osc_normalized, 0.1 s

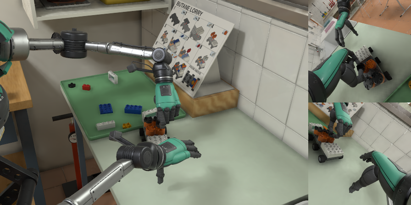R 567 -95 64, 26 29 -92, 77 52 38, 96, tips 15 -12 123, 21 106 124, 4 106 125, -13 107 122, -28 104 102. L 564 99 71, 0 1 -100, 1 100 1, 8, tips 18 -30 107, 18 -61 108, 7 -44 65, -10 -42 58, -21 -41 52. Base. Camera 391 -802 674, 14 86 -49, 99 -16 1

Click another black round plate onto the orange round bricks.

[0.000, 0.000, 0.000, 0.000, 0.000, 0.000, -1.00, 0.000, 0.000, 0.000, 0.000, 0.000, 0.000, 0.000, 0.000, 0.000, 0.000, 0.000, 0.000, 0.000, 0.000, 0.000, 0.000, 0.000, 0.000, 0.000, 0.000, 0.000, 0.90, -0.004, 0.007, -0.001, 0.003, -0.006, 0.002, 0.000, 0.004, 0.007, 0.000, 0.000, 0.000, -0.002, 0.007, 0.006, 0.000, 0.000, 0.000]
